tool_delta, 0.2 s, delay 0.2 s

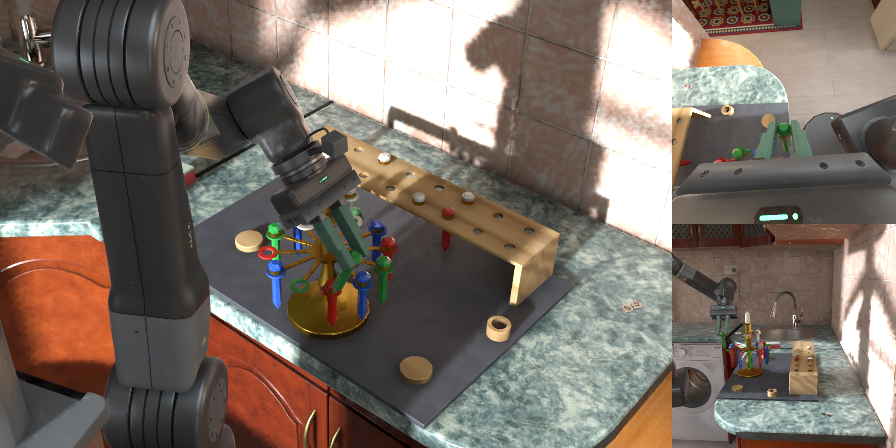R 22 758 945, 49 79 -37, -62 2 -78, 20. Base. Camera 996, 0 60 80, 100 0 0

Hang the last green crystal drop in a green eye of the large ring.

R431500445514539484480
